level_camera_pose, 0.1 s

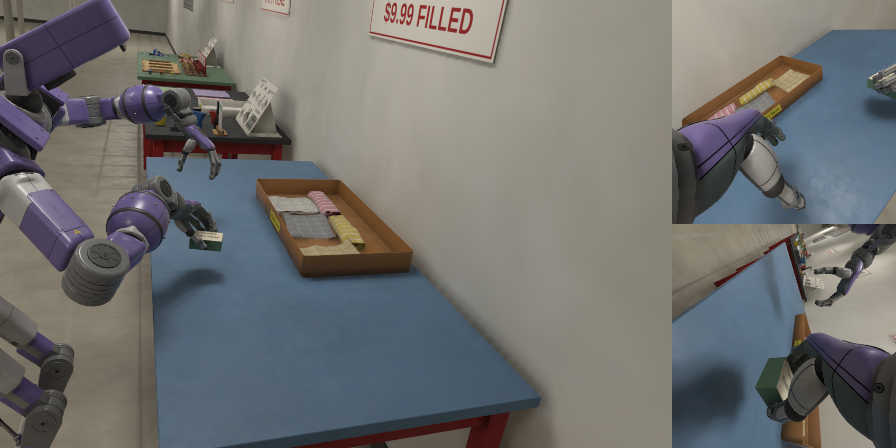R -269 588 1258, 60 79 13, -13 -7 99, 48, tips 16 13 124, 21 76 125, 4 77 125, -13 72 122. L -369 512 1572, -13 97 -21, -99 -14 -2, 83, tips 15 2 125, 21 -96 125, 4 -96 126, -12 -96 122. Base. Camera 694, 5 37 93, 99 -12 0
R433647565560579513487493599048t500500500i500500500m500500500r500500500 L408628643487597479401486498083t500500500i500500500m500500500r500500500 B500500500

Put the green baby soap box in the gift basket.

R438644562561579507497493600033t499509499i500495499m500497499r501498499 Lt500499500
